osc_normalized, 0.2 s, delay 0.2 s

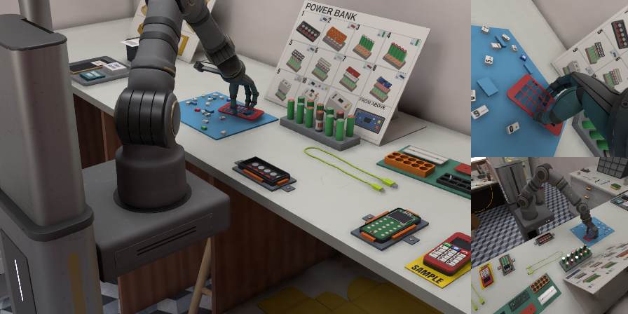R 517 287 27, 0 0 -100, 98 20 0, 45, tips 13 11 105, 18 68 105, 3 68 105. Base. Camera -480 -923 640, 56 70 -44, 78 -63 0

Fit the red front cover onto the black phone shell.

[-0.001, -0.004, 0.112, 0.000, 0.000, 0.000, 0.26, 0.000, 0.000, 0.000, 0.000, 0.000, 0.000, 0.000, 0.000, 0.000, 0.000, 0.000, 0.000]
